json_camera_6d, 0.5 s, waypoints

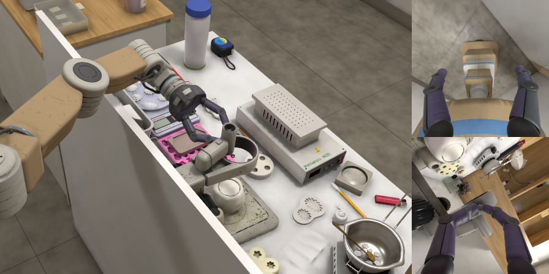R 32 -1 1145, 67 69 -29, 73 -69 3, 6, tips 0 -12 145, 0 11 146. L -544 -45 1059, -8 71 70, 98 18 -7, 126, tips 0 75 146, 0 -74 147. Camera 1010, 7 -71 -70
{"right": {"position": [0.032, -0.001, 1.145], "rotation": [0.175, 0.229, 0.957, 0.726, -0.687, 0.032], "gripper": 0.006, "thumb": [0.000, -0.012, 0.145], "index": [0.000, 0.011, 0.146]}, "left": {"position": [-0.544, -0.045, 1.059], "rotation": [0.174, -0.681, 0.711, 0.982, 0.175, -0.073], "gripper": 0.126, "thumb": [0.000, 0.075, 0.146], "index": [0.000, -0.074, 0.147]}}

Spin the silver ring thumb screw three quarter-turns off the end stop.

{"right": {"position": [0.033, -0.001, 1.144], "rotation": [-0.123, 0.456, 0.881, 0.757, -0.531, 0.381], "gripper": 0.000, "thumb": [0.000, 0.003, 0.138], "index": [0.000, -0.014, 0.133]}, "left": {"position": [-0.545, -0.045, 1.059], "rotation": [0.174, -0.681, 0.711, 0.982, 0.174, -0.074], "gripper": 0.126, "thumb": [0.000, 0.075, 0.146], "index": [0.000, -0.074, 0.147]}}
